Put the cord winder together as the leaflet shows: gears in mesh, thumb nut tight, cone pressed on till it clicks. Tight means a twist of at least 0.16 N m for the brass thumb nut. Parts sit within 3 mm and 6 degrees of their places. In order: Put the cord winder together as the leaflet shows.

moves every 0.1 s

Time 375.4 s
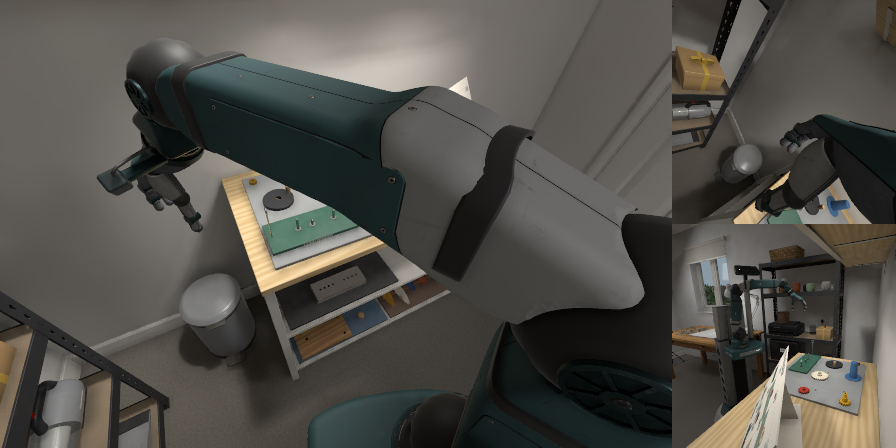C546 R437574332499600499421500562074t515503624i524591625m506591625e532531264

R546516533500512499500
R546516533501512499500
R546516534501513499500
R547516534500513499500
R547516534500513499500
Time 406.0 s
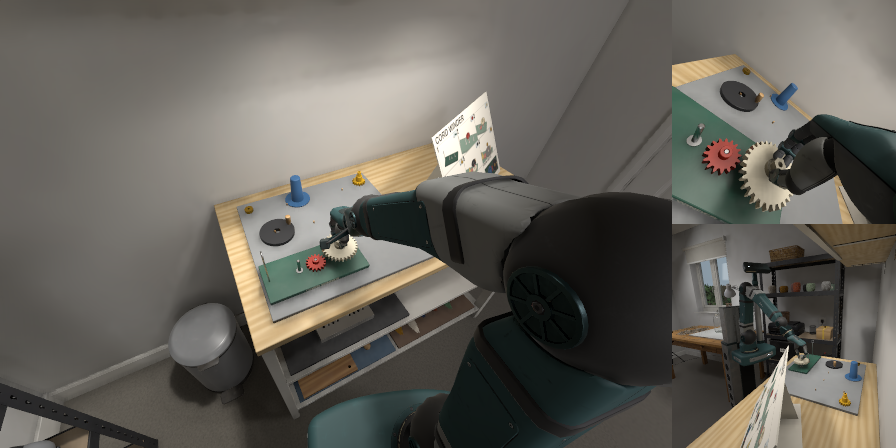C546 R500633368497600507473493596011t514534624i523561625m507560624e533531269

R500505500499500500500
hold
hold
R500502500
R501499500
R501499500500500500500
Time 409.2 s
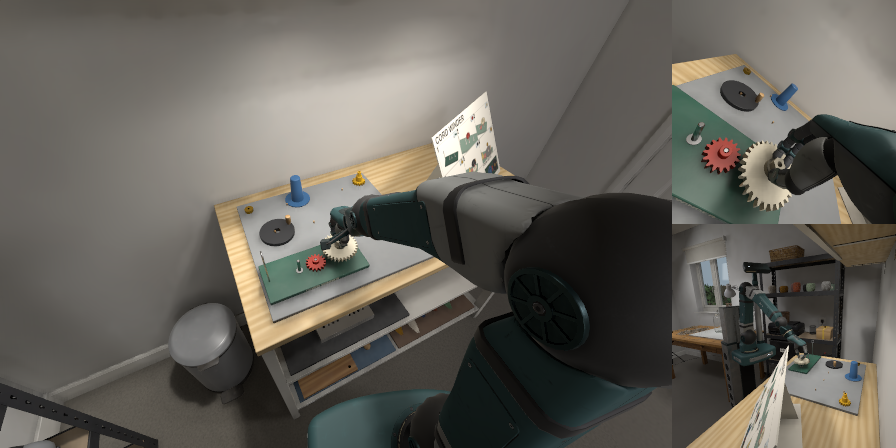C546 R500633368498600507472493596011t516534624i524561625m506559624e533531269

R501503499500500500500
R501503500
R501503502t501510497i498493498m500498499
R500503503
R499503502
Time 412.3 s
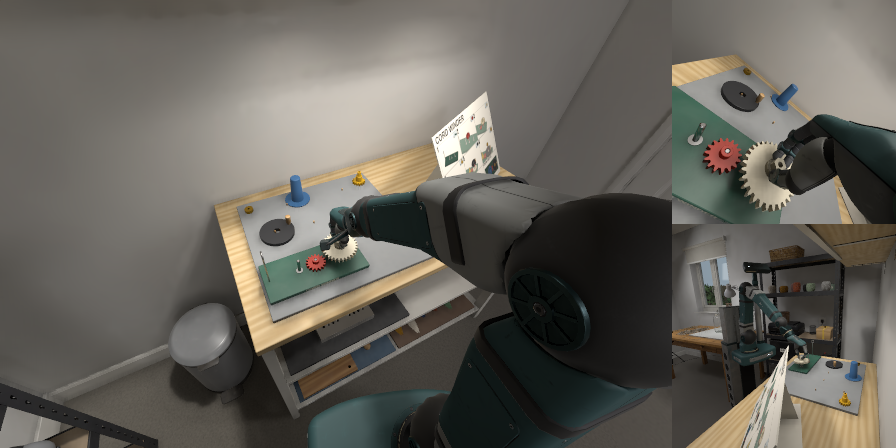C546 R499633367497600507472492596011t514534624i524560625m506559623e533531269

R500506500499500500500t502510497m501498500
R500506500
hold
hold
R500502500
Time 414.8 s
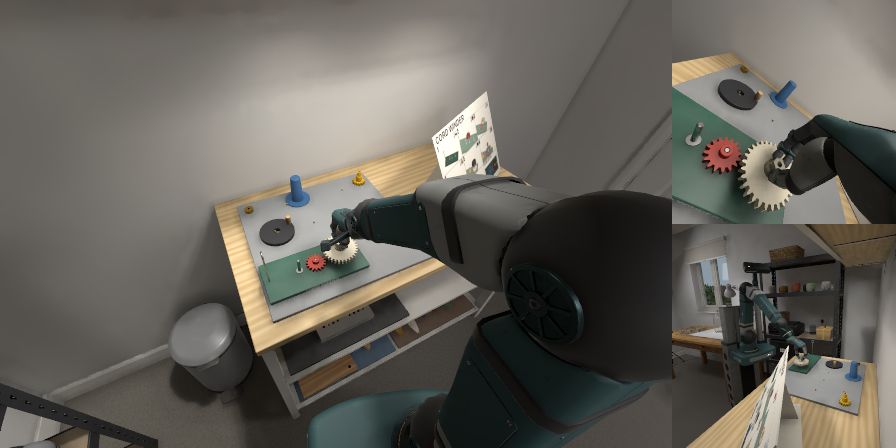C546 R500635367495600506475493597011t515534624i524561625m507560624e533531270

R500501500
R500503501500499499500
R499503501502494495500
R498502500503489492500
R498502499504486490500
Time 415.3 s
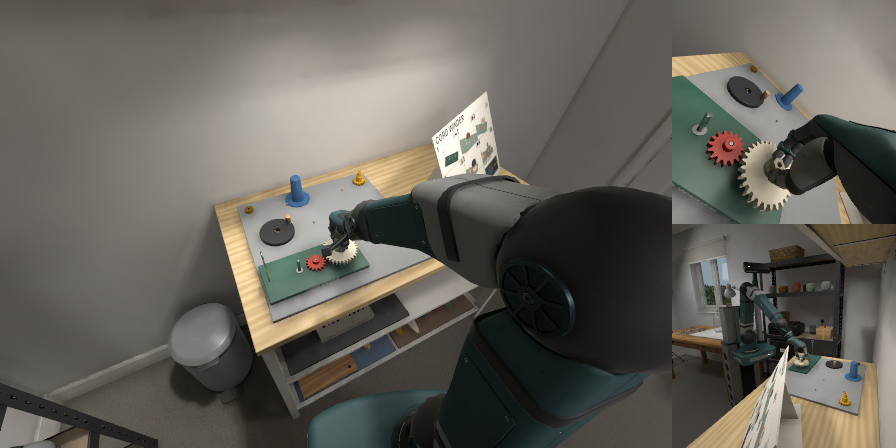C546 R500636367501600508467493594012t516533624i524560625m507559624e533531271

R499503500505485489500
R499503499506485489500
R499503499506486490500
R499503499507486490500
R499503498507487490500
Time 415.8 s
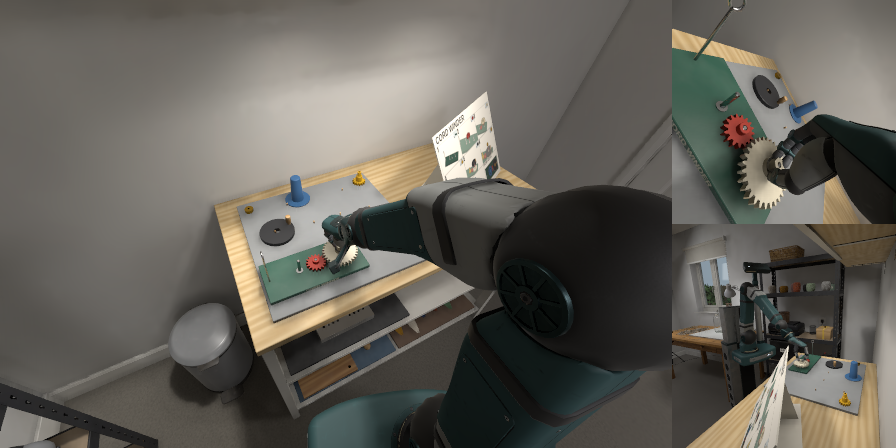C546 R500637367518596523439492579012t517533624i524561625m507559624e532531271

R499501499504491494500
hold
hold
R500500499503496497500
R500501499505492494500
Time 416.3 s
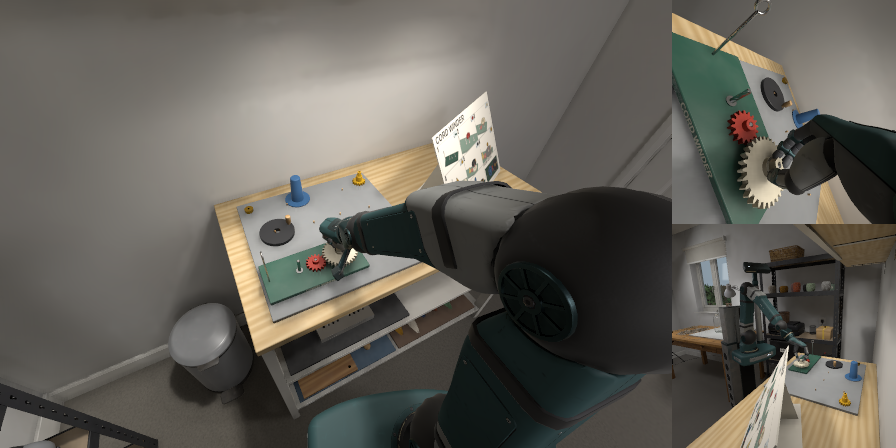C546 R500637367522593529432493573012t516533624i524561625m507559625e532531270

R500503499504494496500
R500505500
R501507500
R501508500
R501507500
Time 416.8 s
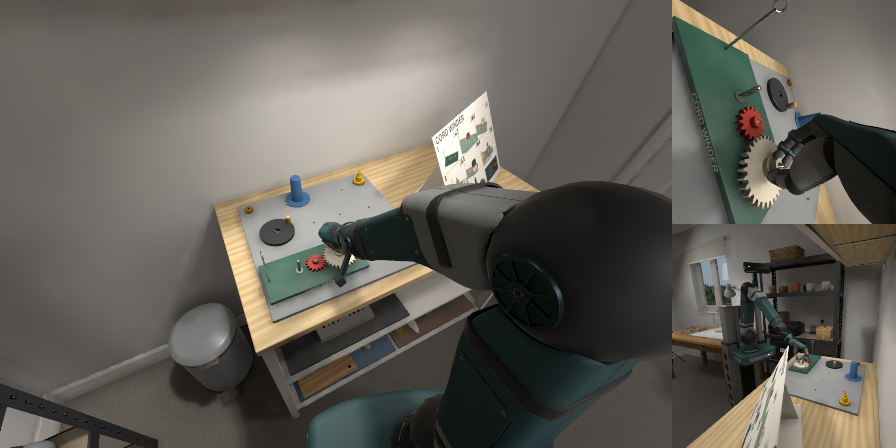C546 R500640367523592532429493570012t516533624i524560625m507559625e532531272

R501505500
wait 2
R501503500t500505499i499497499m500499500
Rt501500500i500500501m501500500
Rt500498500i500502500m500502500
Rt500496500i500505500m500504500
Rt500494500i500507500m500507500
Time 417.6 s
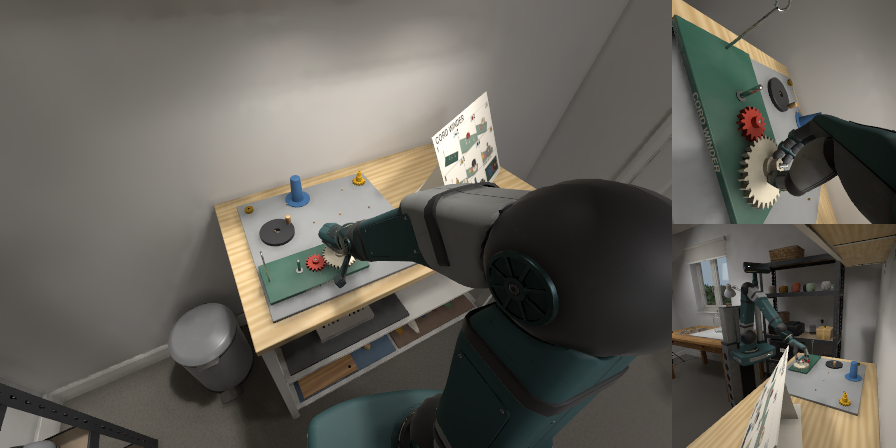C546 R500641367523592533429493570016t516531624i523562625m507562625e531532273

Rt500494500i500508500m499508500
Ri500506500m499504500
Rt500499500i500502500
R501495502500501500500t500492500i500508500m500508500
R501486506499502501500i500507500
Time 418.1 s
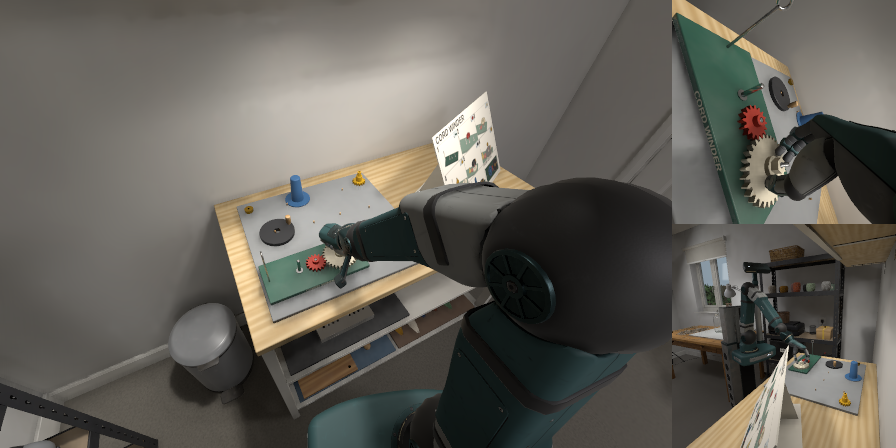C546 R500641367523592532430493571032t515524624i523571625m506570625e532532273

R503481514498506504500
R506481525497512507500
R509484533496515509500
R511488536496516510500
R512491537496516510500
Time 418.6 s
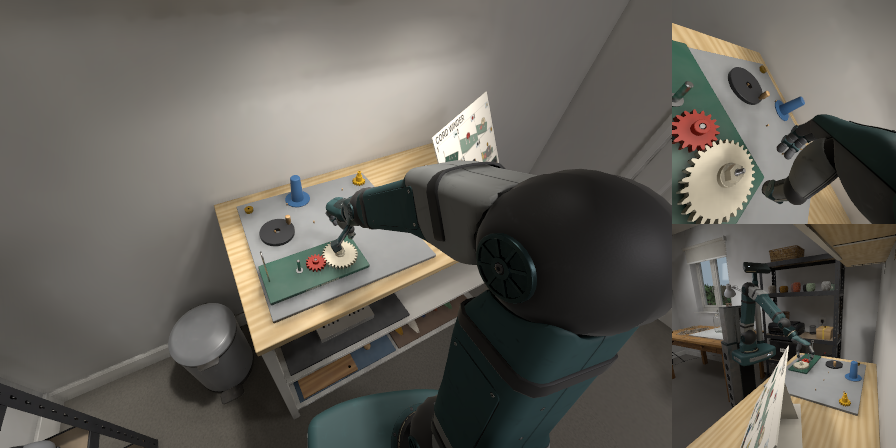C546 R503632380517596522447490584044t515518624i523577625m506576625e531532277

R512493538497516510500
R513494539497516510500
R513495539497516510500
R514497539497516510500
R514498539498515510500
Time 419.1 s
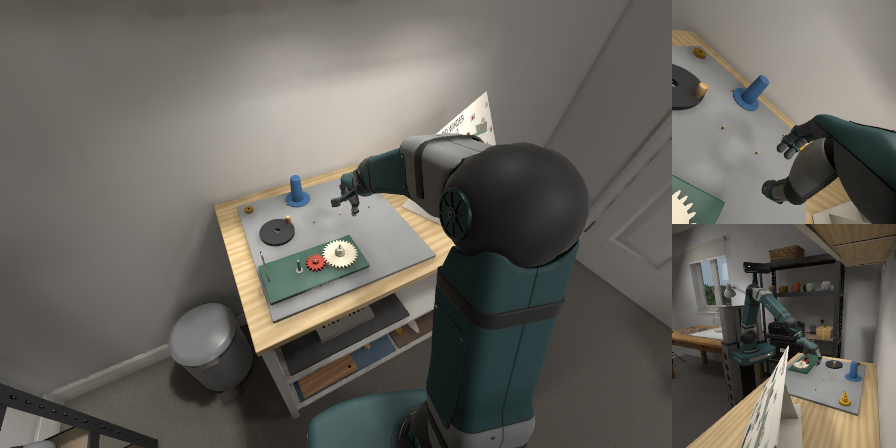C546 R509629400503599512477489597044t515518624i523577625m506576625e530536291

R514498540498515510500
R514498541498516510500
R514499541498516511500
R514500541498516511500
R514500541499516511500
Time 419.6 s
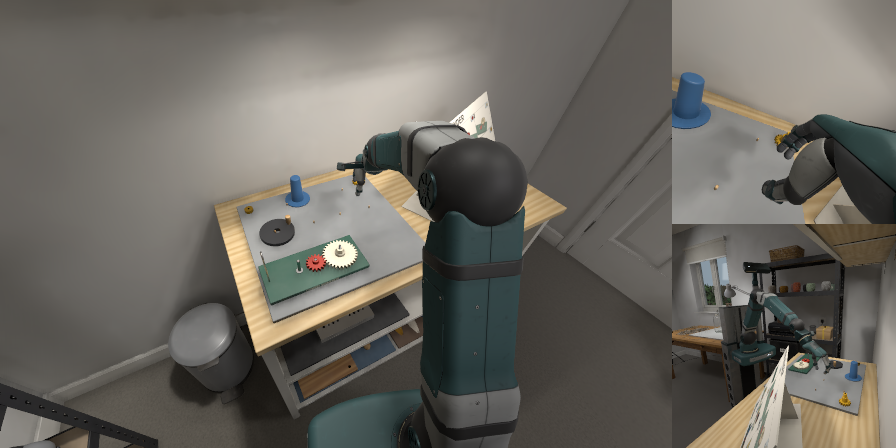C546 R515629422487599509508492599044t515518624i523577625m506576625e531544308

R514500541499515511500
R514501541499515510500
R514502542498515511500
R512503540499513509500
R510503535500508505500
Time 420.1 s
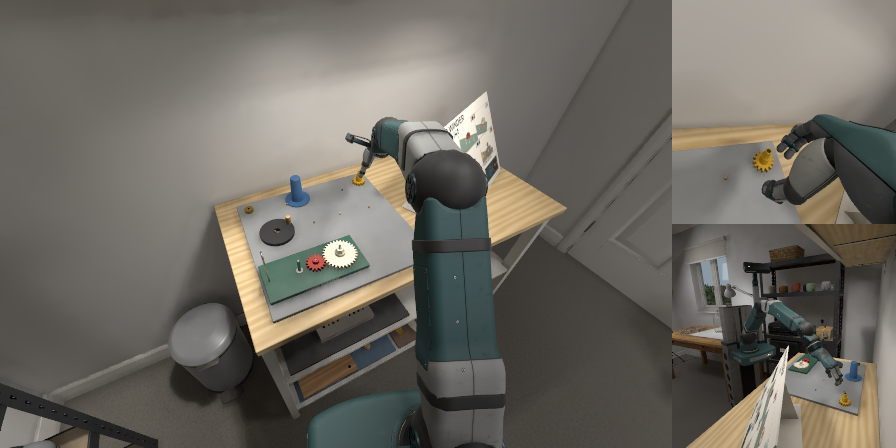C546 R521629442472595510533500594044t515518624i523577625m506576625e533558324

R506503525
R504504516501501500500
R502503508
R501503503
R500501501
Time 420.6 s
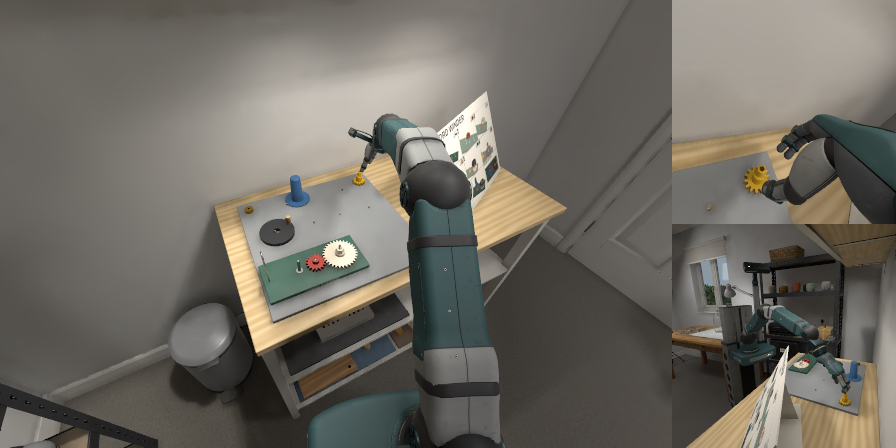C546 R523631452470595512538500593044t515518624i523577625m506576625e534565331

hold
hold
hold
R498505501t500506500i500496500m500496500
R496511502
R495517502500499500500i500496500m500496500
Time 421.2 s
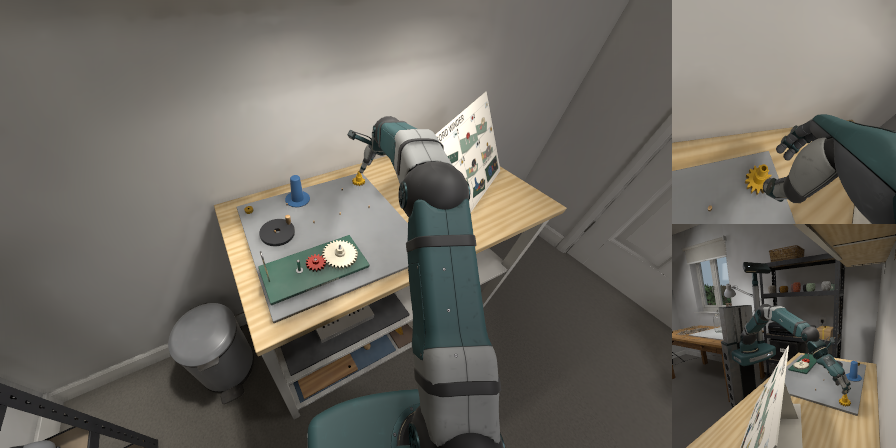C546 R523633452470594512538500593039t515520624i523575625m506574625e533566332

R494518502t499500500i500501500m500501500
R494518502t500504499i500498500m500498500
R494518502500499500500t500501500i500497500
R495516502t500503500i500498500m500498500
R496512502t500499500i500498500m500499500
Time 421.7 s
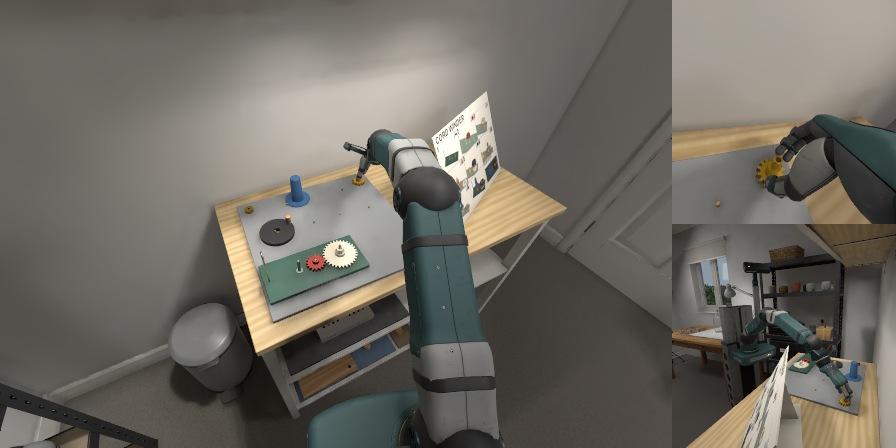C546 R520642453469595512536500593031t515525624i523571625m506571625e532570334

R498508501t500503500m500498500
R499505500t500499500m500499500
hold
R499501500
hold
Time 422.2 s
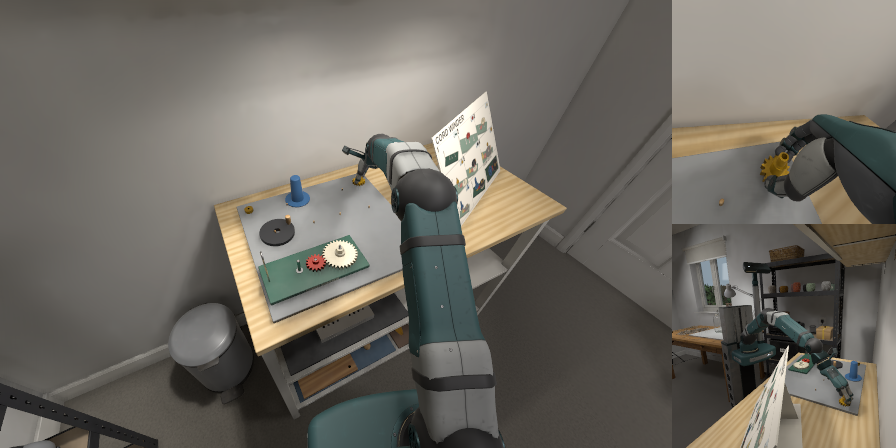C546 R519645454469594512536500593030t515524624i523569625m506570625e532572335

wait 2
R501499501
Rt500504500i500496500m500496500
hold
R501500500t500504500i500496500m500496500
Rt500504500i500496500m500496500
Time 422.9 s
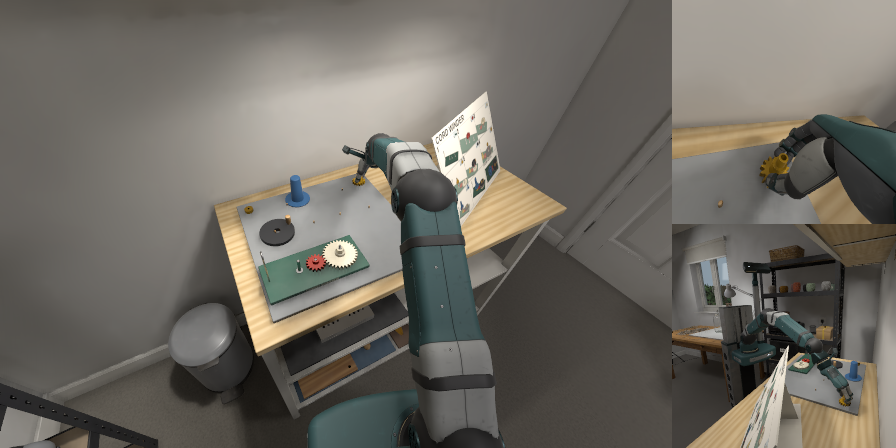C546 R519645454469594512536500593023t515528624i523566625m506566625e532572335

Rt500504500i500496500m500496500
Rt500504500i500496500m500496500
Rt500504500i500496500m500496500
Rt500501500i500499500m500499500
Rt500506498i500498499m500498499
Rt501510497i499496499m500496498
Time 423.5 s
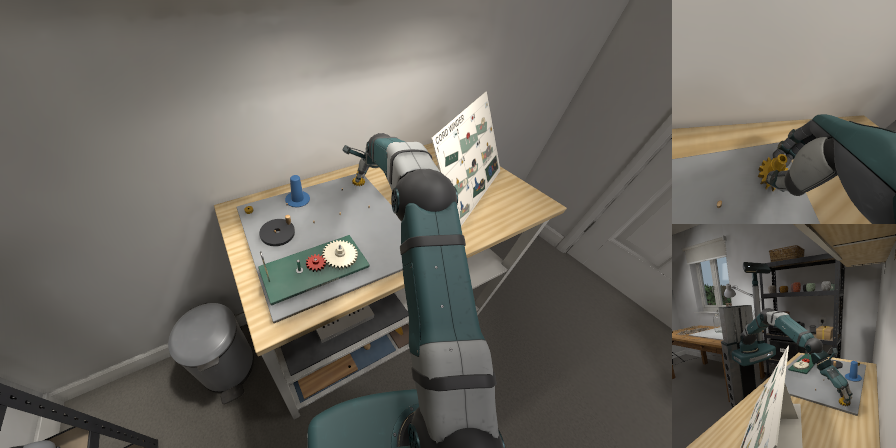C546 R519645454469594512536500593017t515531625i524562626m506562626e532572335

Rt501511496i499495498
R500499500t500511497i499494498m500494498
R499496499
R498489497
R496481492500499500500t501511497
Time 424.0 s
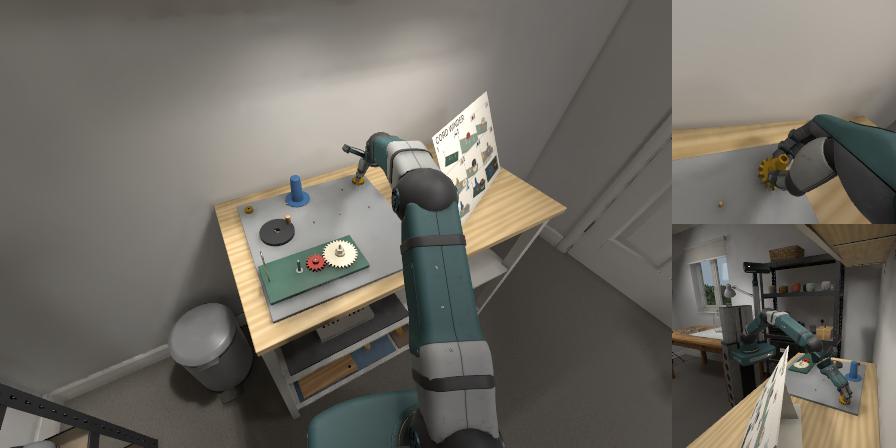C546 R519643453469594512536500593014t515532624i524561625m507562625e532571334

R491476479500498500500
R486474466500497500500
R482477458500497500500
R479483455499496500500
R478489453499495500500
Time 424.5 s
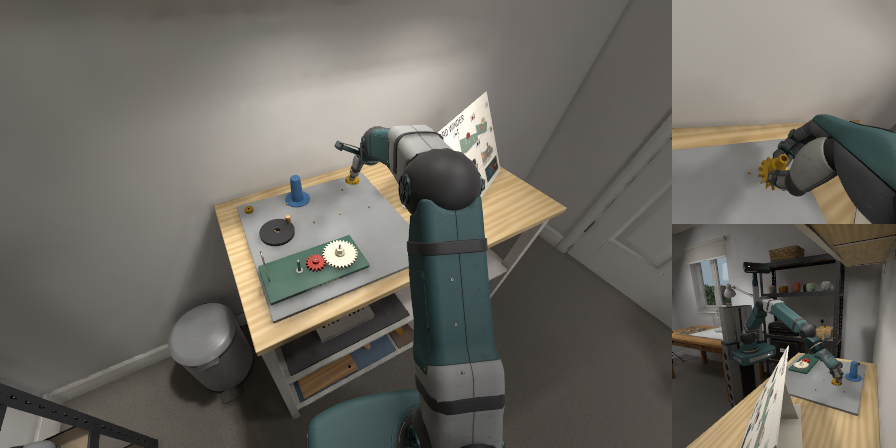C546 R511632436469594511531500595014t515532624i524561625m507562625e530553319

R478491452499495500500
R478493452499495500500
R477494452499495500500
R477496452499494500500
R477496452499494500500
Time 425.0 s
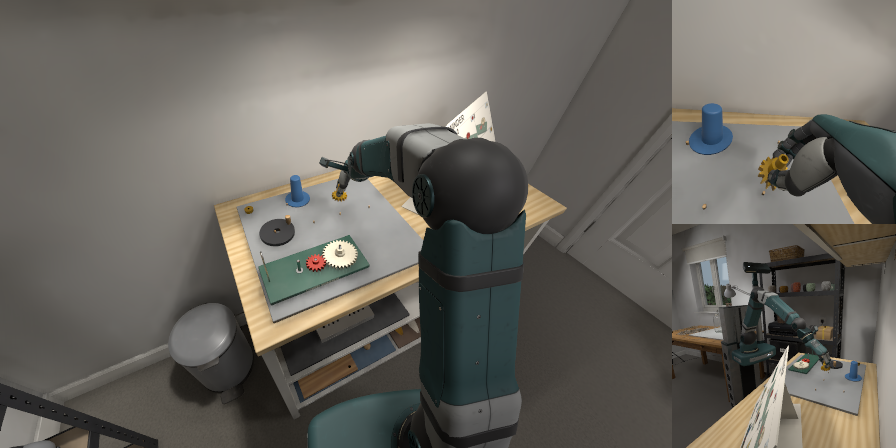C546 R500628411468594508522499597014t515532624i524561625m507562625e528540300

R477497452499494500500
R476498452499493500500
R476498452499493500500
R476498451499492500500
R476498451499492500500
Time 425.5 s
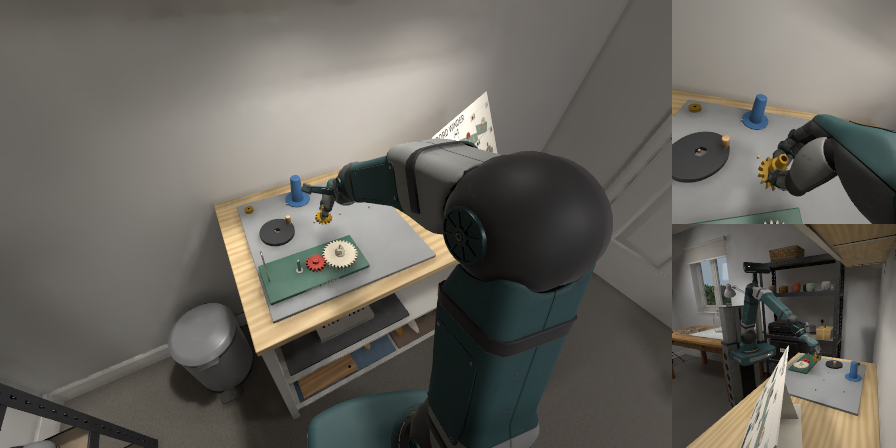C546 R490627388467594504512499599014t515532624i524561625m507562625e529533282

R476499451499491500500
R476500452499491500500
R477500453499491500500
R480501460499492500500
R483502469500493500500
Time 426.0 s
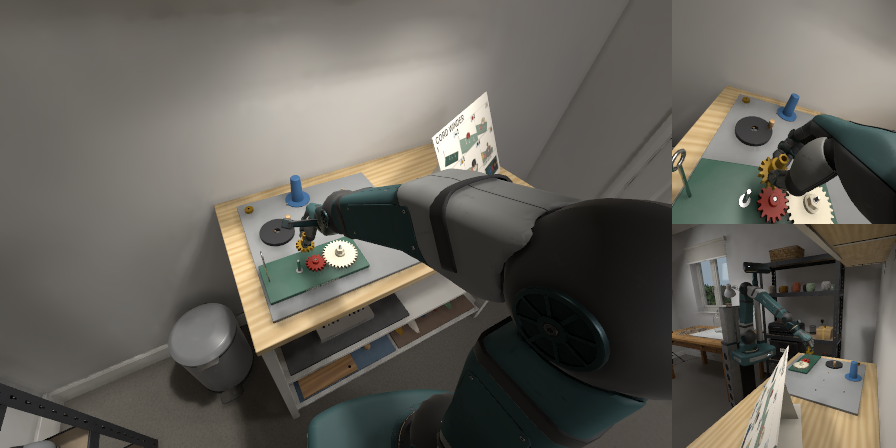C546 R478627362467595499495500600014t515532624i524561625m507562625e533531267

R488502480500495500500
R492502488
R495502493499499500500t502511497m499493497
R497502497
R498501499
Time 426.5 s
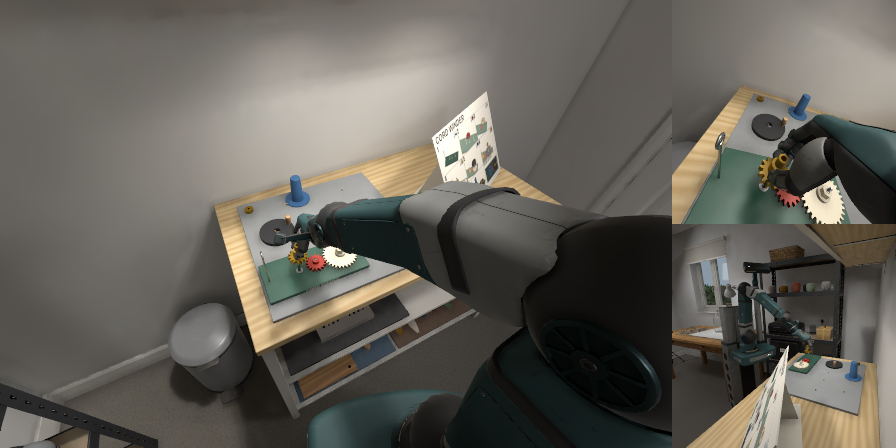C546 R474628356467595497490500599014t516532624i524561625m506561625e534531265

hold
hold
R500500499500500500500
hold
R500500500
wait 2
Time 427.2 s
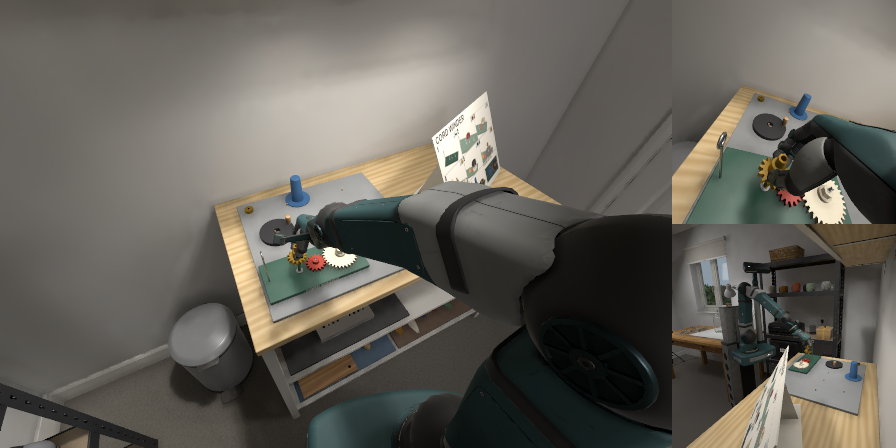C546 R474628355467594496490500599014t516532624i524561625m506561625e534531265

R499500501501495496500
R498500503501492493500
R499502502501494495500
R500503501
R500503500
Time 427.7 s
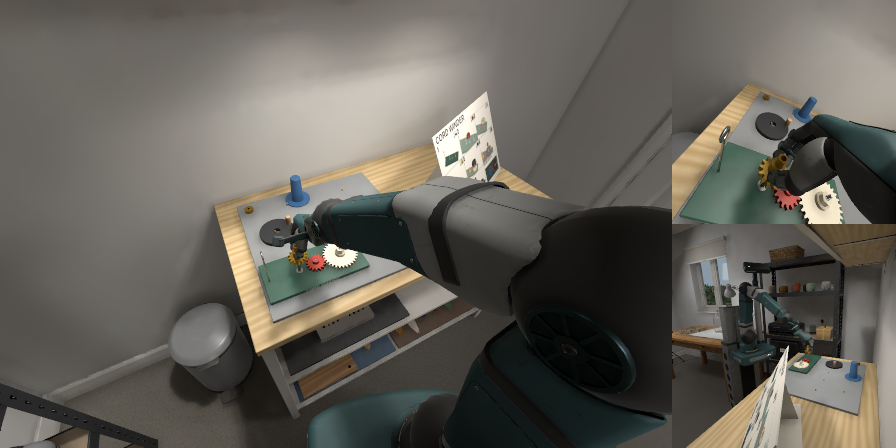C546 R474629356474596495482500598014t516532624i524561625m506561625e533531266

R500503500
R500504500
R500505500
R501504499
R501503499
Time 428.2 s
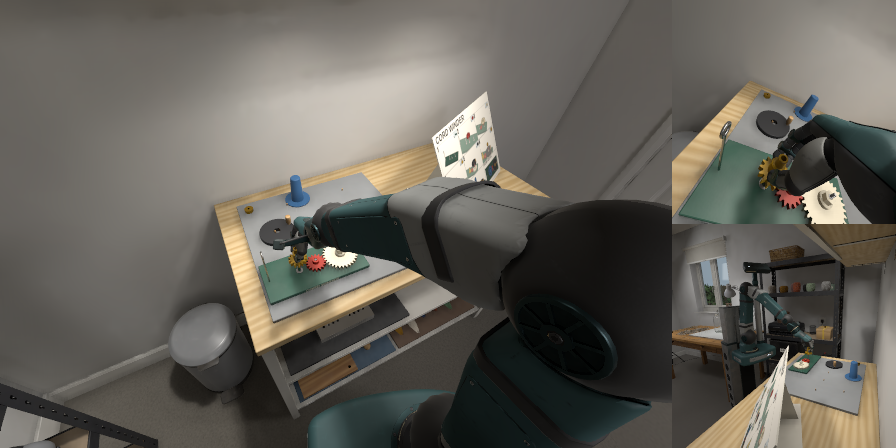C546 R474631356474596495482500598014t516532624i524561625m506561625e532531268

hold
R501501502
R500501502
R498501501
R498501500t500511497m500496498
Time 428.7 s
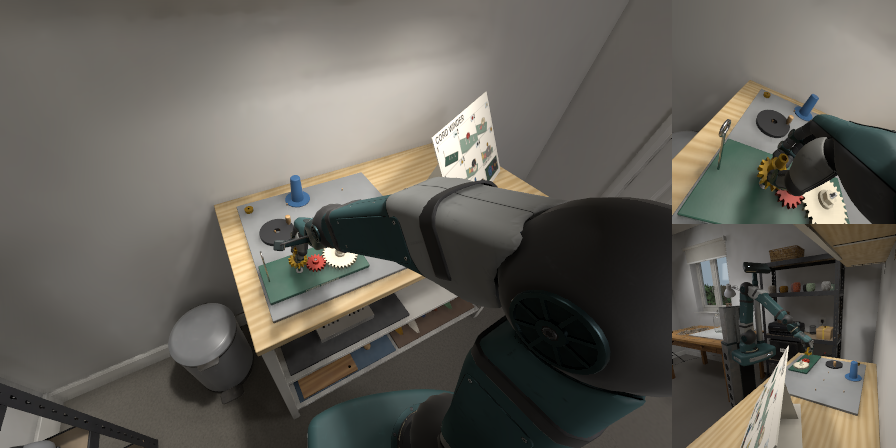C546 R474632356474596495482500598014t516532624i524561625m506560625e532531268

R499501499
R500502499
R501502500
hold
hold
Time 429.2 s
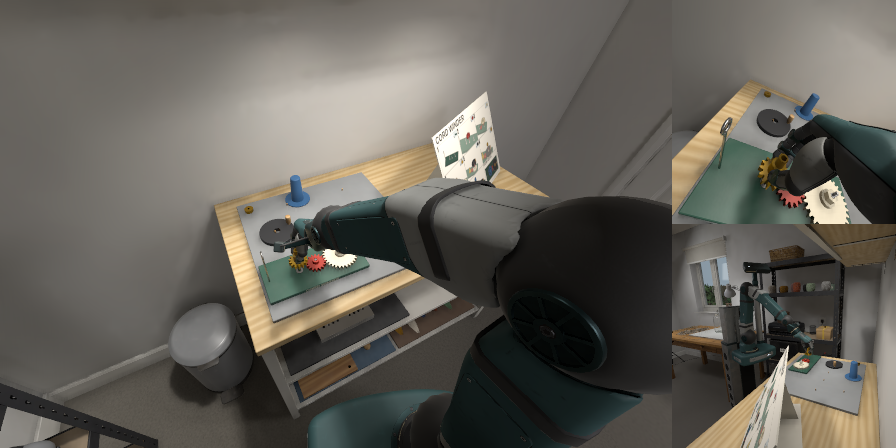C546 R474632356474596495482500598014t515532624i524561625m506560624e532531269

R500501500
hold
hold
R500504500
R500508500500499499500
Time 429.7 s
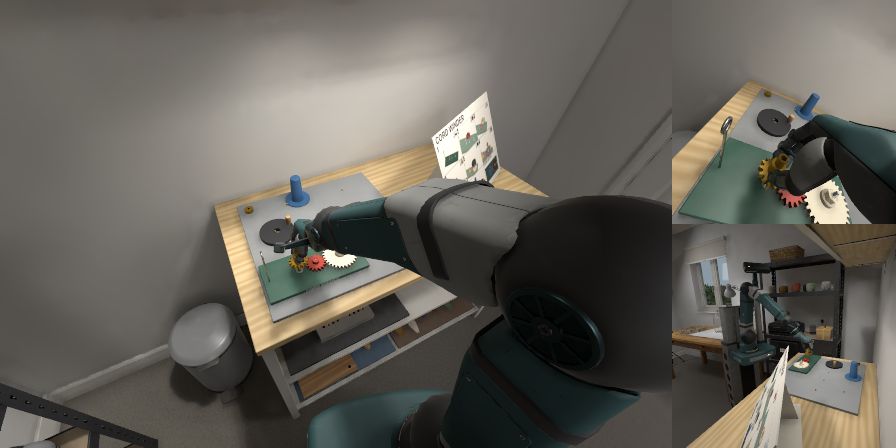C546 R474633356474596495482500598014t515532624i524561625m506560624e531531269

R499511500501494496500
R498511500502490493500
R499509500501493495500
R500507500500497498500
R500506500
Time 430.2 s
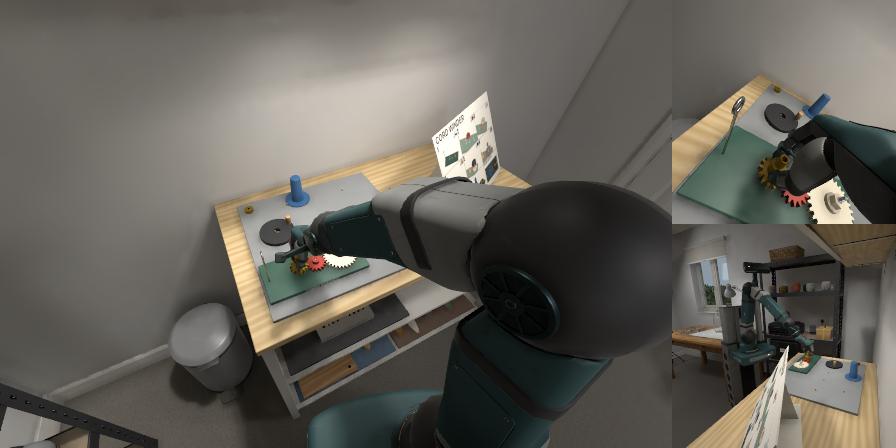C546 R474638356482598495472500596014t515532624i524561625m506561624e529532273

R500507500500500500500
R500507500
R500505500
hold
hold
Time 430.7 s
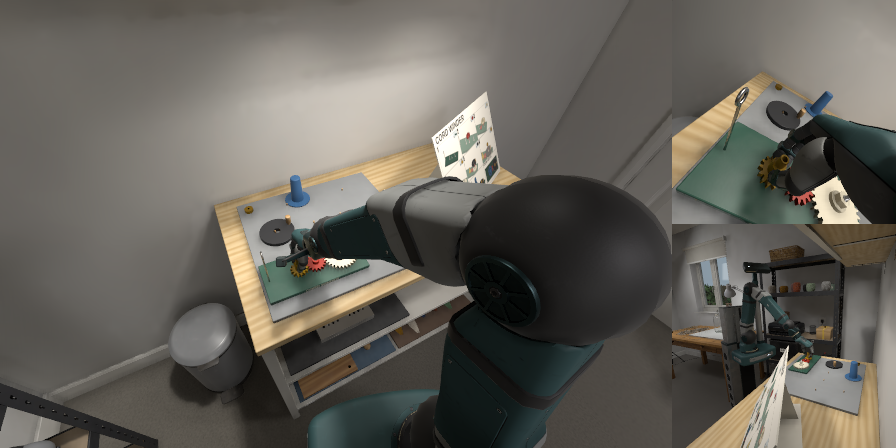C546 R474641356482598495472500596014t515532624i524561625m506561624e528532275

Rt501508498i499496499m500497499
Rt500503500i500499500m500499500
Rt500499500i500501500m500501500
Rt500497500i500503500m500503500
Rt500495500i500505500m500505500
Rt500493500i500507500m500507500
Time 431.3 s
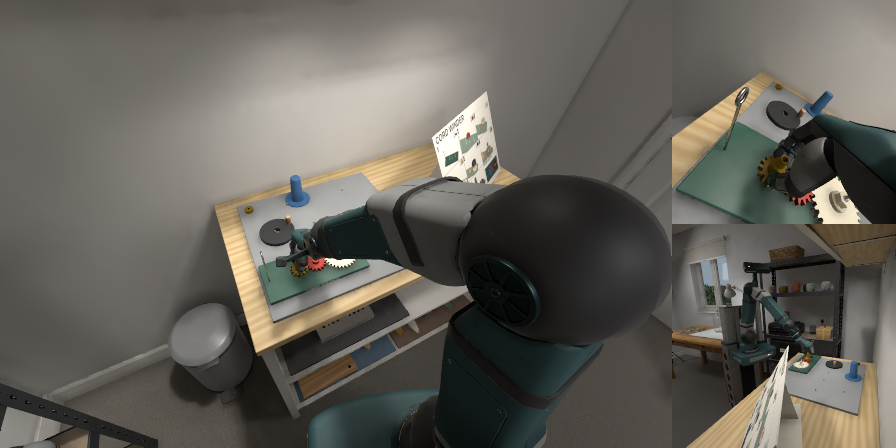C546 R474641356482598495472500596022t515528624i524565625m506565625e528532275

Rt500495500i500505500
hold
R500498501t500496500i500505500m500505500
R500489501501498499500t500494500i500506500m501506500
R499478503501496497500
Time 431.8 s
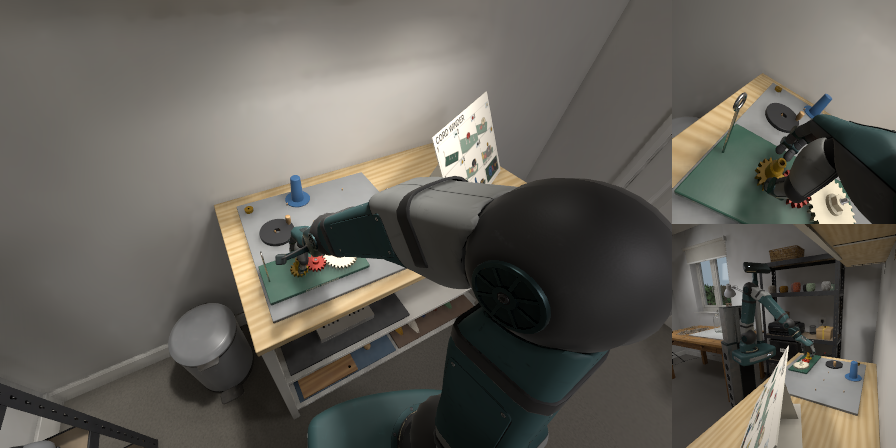C546 R474638356483598495471500596038t515520624i524574625m506573625e529532273

R494469511502491494500
R488466520504488492500
R484475523503488492500
R484486522502490494500
R490495515
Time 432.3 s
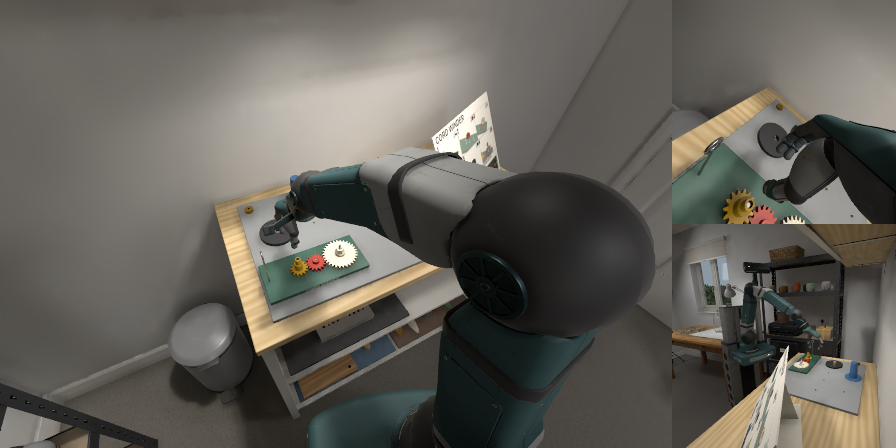C546 R468626365496600497455500589041t515519624i524575625m507575625e527532276

R496499505501498499500
R500499500
hold
R500500500i500501500
Rt500493501i500509500m500504501
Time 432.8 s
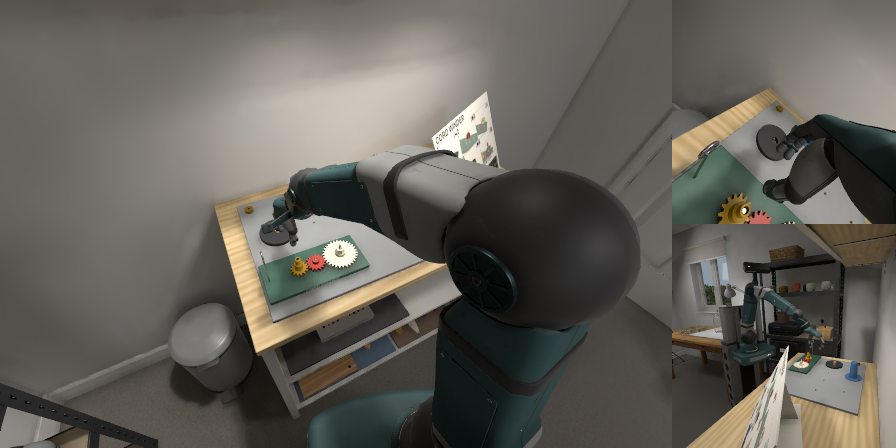C546 R468626367497600498453500588041t515519624i524575625m507575625e526533277

Rt499476500i500528497m499519500
Rt499460493i498539491m499534495
Rt501458485i497542483m498546485
Rt500468483i497528485
Rt499484488i499515490m498518490
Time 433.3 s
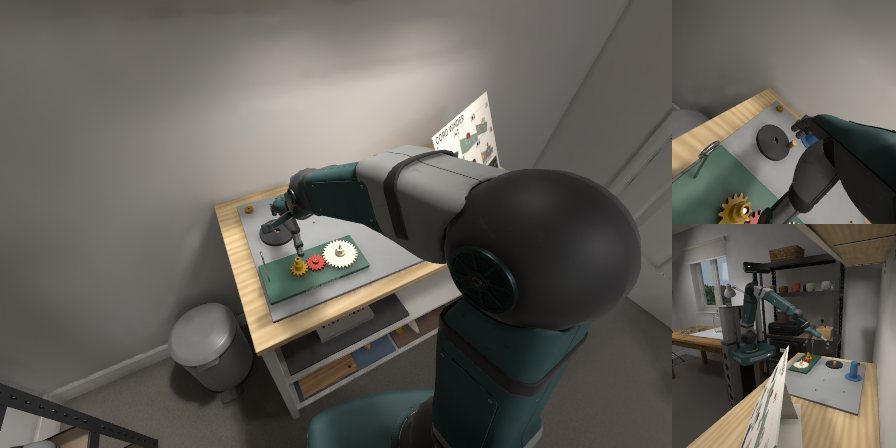C546 R468626367497600498453500588096t514468611i521627609m505625612e526533277

Rt501494494m499508494
Rt501498497
R499500501t501503502i500494505m500494505
R496502508t500511509i500488510m500489510
R491505517500499499500t500512509i500488509m500489509
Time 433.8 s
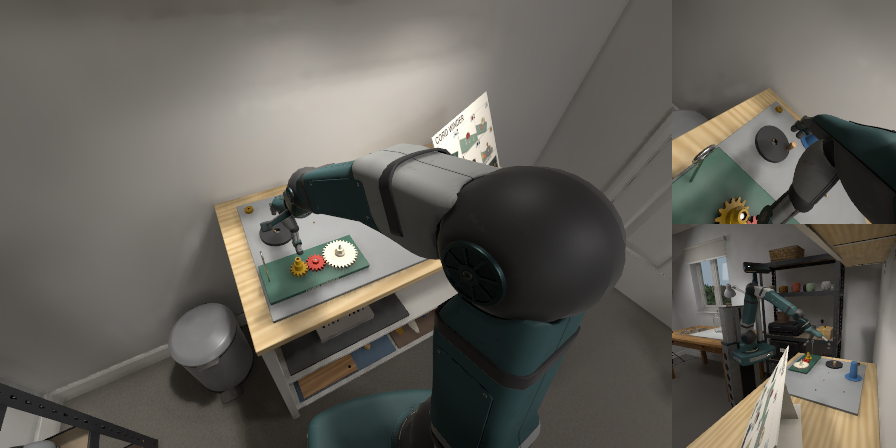C546 R467626368497600498453500588096t515468611i521624612m504623614e526533278

R485509527501498499500t500510507i500494504m500495504
R480511534501498499500t500504503m500499500
R478513537501498499500t500496498i500498501m500499500
R479513536501498499500t500493496i500497503m500497502
R483513530502498499500t500499499i500497502
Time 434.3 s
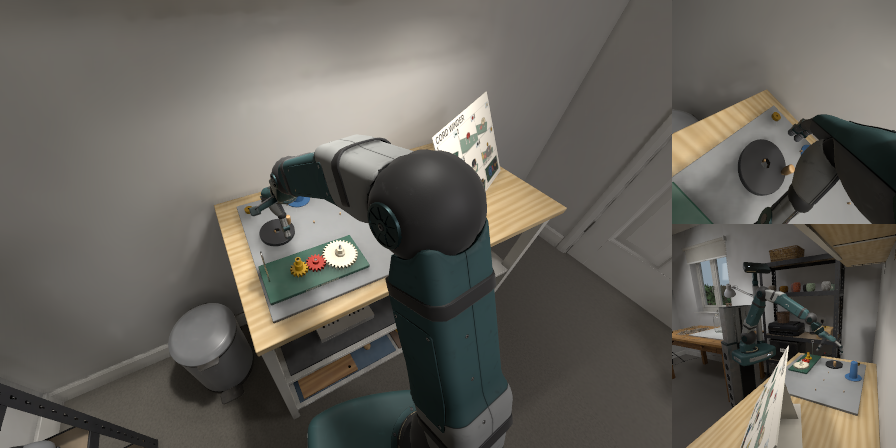C546 R456632387500600499450501586096t515473615i521616618m504616619e516540295

R488513522t500503501
R493510512t500504502
R497507506t500504502
R499504502t500503501i500497501m500498500
R500503501t500499500i500501500m500501500
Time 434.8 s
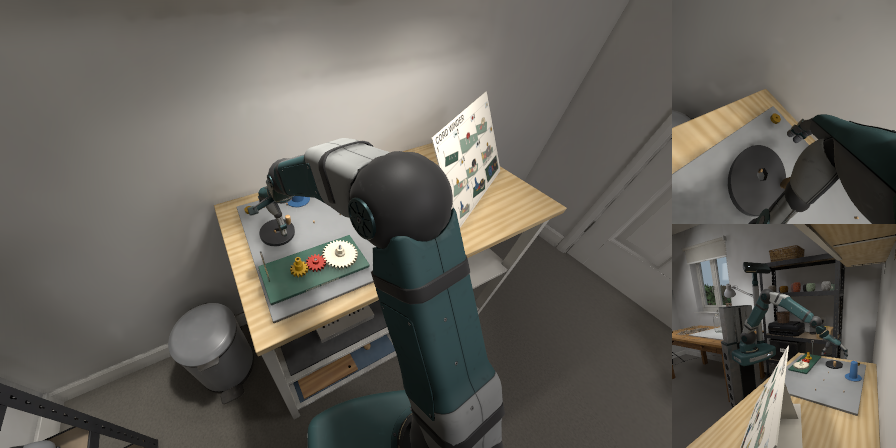C546 R454637392500600500449500586096t515479618i521613619m504614620e512544301

Rt500501500i500502499m500501500
Rt500504502i500499500m500499500
Rt501501500i500500501m500500499
Rt500499500i500500501m500501500
Ri500501500m500501500
hold
R500501500t500504502i500496502m500495503
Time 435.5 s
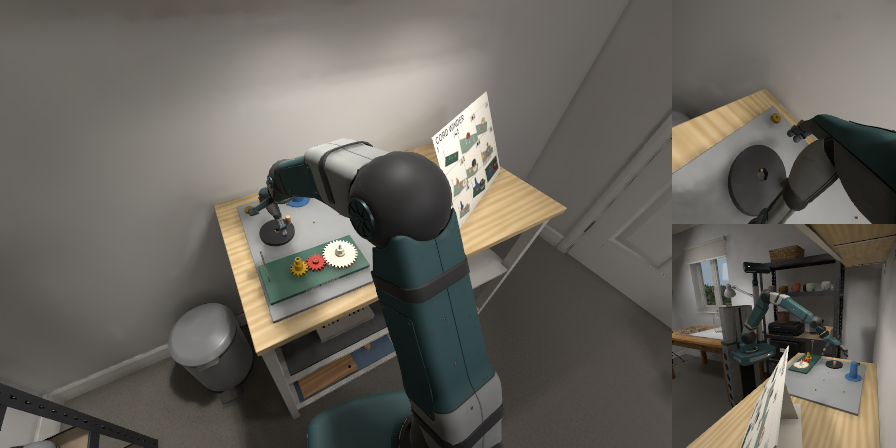C546 R454637392500600500449500586096t515479618i521615619m504616620e512544301

R500506500t500502500i500497501m500499500
R500512499t500505502i500495502m500498500
R500518499t500499500i500499500m500499500
R500520500t500502501i500498501m500498501
R500518500t500506502i500496502m500496502
